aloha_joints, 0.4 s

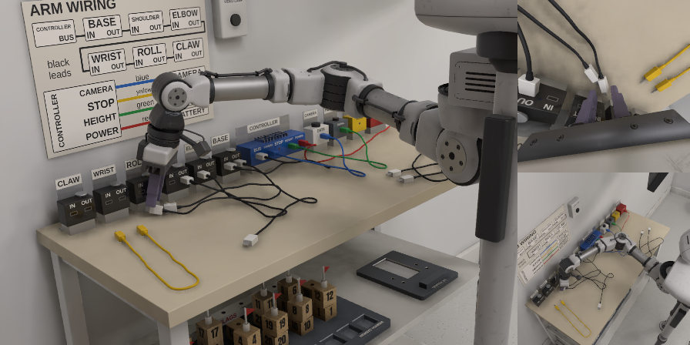R joints 16 99 -86 88 91 -81 31, 770 313 38, 20 18 -96, -68 74 0, 26. Torso joints 437. Base. Camera -255 920 460, 72 -63 -31, -67 -74 -6
[0.271, 1.736, -1.496, 1.543, 1.591, -1.417, 0.545, 0.24, 0.437, 0.000, 0.000, 0.000]

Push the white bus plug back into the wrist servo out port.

[0.281, 1.711, -1.506, 1.567, 1.555, -1.378, 0.540, 0.24, 0.437, 0.000, 0.000, 0.000]
